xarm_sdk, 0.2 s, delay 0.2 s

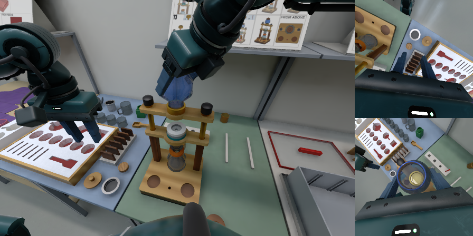R 399 41 1147, 39 44 -81, 75 -66 0, 79. L 323 263 1024, 0 1 -100, -8 100 1, 38. Base. Head 6 39. Camera 114 9 1277, 77 8 -63, 10 -99 0
right.set_servo_cartesian([399.0, 40.9, 1146.5, -179.8, -36.0, 48.3])
right.set_gripper_position(612)
left.set_servo_cartesian([322.7, 263.1, 1024.2, 179.6, 0.2, -175.4])
left.set_gripper_position(291)
base.move(0.0, 0.0, 0.0)
head.move(6.0, 39.1)

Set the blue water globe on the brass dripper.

right.set_servo_cartesian([398.9, 40.3, 1138.0, -179.8, -36.0, 48.3])
right.set_gripper_position(536)
left.set_servo_cartesian([322.6, 263.1, 1024.4, 179.6, 0.2, -175.4])
